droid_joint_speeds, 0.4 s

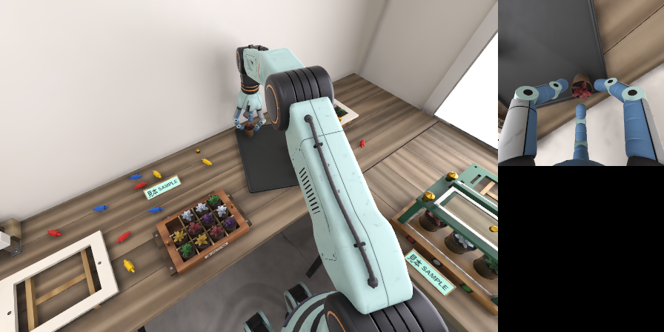R joints 17 53 50 3 69 -39, 623 -188 59, 0 1 -100, 93 37 0, 47, tips 0 -31 147, 27 16 146, -27 16 147. Torso joints 236. Base. Camera 39 170 657, 53 -33 -78, -52 -85 0

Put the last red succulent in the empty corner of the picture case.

[0.00, 0.03, 0.01, 0.00, -0.04, 0.00, 0.67, 0.000, 0.000, 0.000, 0.000, 0.000, 0.000, 0.000, 0.000, 0.000, 0.000, 0.000, 0.000, 0.000]
